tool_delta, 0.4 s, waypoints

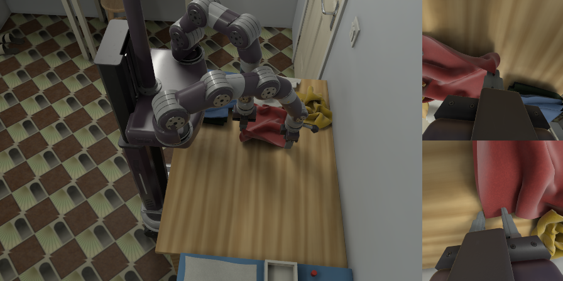R 320 1315 893, -1 100 6, 3 -6 100, 39. L 126 1268 936, 0 100 0, -100 0 9, 3. Base. Camera 2140, -1 83 57, 100 1 0

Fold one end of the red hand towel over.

R500500506500500500500 L500500500500500500499 B500500500
